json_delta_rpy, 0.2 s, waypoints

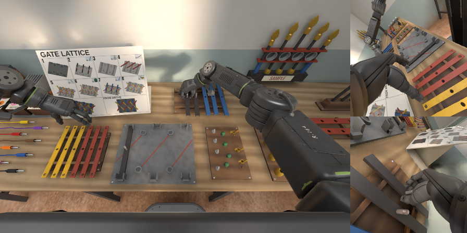R 646 -59 30, 18 -1 -98, 0 100 -1, 17, tips 13 24 105, 21 53 106, 6 54 106, -8 34 55, -18 33 50. L 414 362 148, 0 0 -100, 0 100 0, 81, tips 13 11 103, 20 -89 104, 5 -90 105, -8 -33 56, -18 -33 50. Base. Head 0 55. Camera 126 2 598, 57 0 -82, 0 -100 0

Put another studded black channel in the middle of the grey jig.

{"right": {"position": {"x": -2.9, "y": 1.4, "z": 11.5}, "rotation": {"roll": 0.5, "pitch": 0.4, "yaw": -0.5}, "grip": 0.02, "thumb": {"thumb_x": 0.9, "thumb_y": 17.1, "thumb_z": -5.5}, "index": {"index_x": -1.5, "index_y": -6.3, "index_z": -2.5}, "middle": {"middle_x": -1.0, "middle_y": -5.6, "middle_z": -2.2}, "ring": {"ring_x": 0.0, "ring_y": 0.0, "ring_z": -3.3}, "little": {"little_x": 1.0, "little_y": 0.0, "little_z": -2.0}}, "left": {"position": {"x": -0.7, "y": -0.6, "z": 0.5}, "rotation": {"roll": 0.1, "pitch": 0.1, "yaw": 0.7}, "thumb": {"thumb_x": -0.1, "thumb_y": -0.3, "thumb_z": 0.1}, "index": {"index_x": 0.1, "index_y": 0.0, "index_z": 0.0}, "ring": {"ring_x": 0.0, "ring_y": 0.2, "ring_z": 0.6}, "little": {"little_x": 0.1, "little_y": 0.0, "little_z": -0.1}}, "base": {"forward": -0.3, "left": 0.2, "turn_left": 0.0}}
